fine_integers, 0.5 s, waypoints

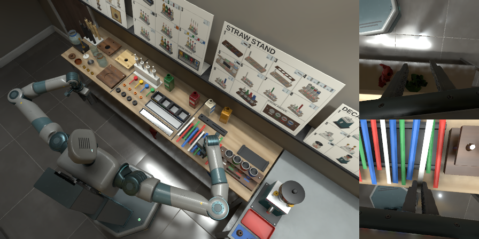R 438 -468 66, -2 12 -99, -31 -94 -10, 11. L 423 426 85, 0 0 -100, 0 100 0, 55. Base. Camera -37 -578 1488, 40 23 -89, 46 -89 -2
43831,-46776,6620,-29924,4766,628,1134,42260,42631,8453,38,31404,13,5524,0,0,0

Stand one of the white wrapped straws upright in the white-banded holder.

45603,-50851,17243,-21902,9928,1238,0,42239,42556,8505,39,31400,8,5524,-5,14,7
